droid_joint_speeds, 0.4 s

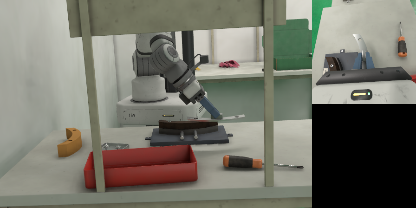R joints -24 35 101 53 52 62, 516 360 960, -18 61 -77, 97 26 -2, 11. Torso joints 498. Camera 1737 568 1255, -93 -30 -21, -29 95 -6

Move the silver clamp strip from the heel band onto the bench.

[-0.07, 0.30, -0.29, 0.06, -0.08, 0.02, 1.00, 0.000]
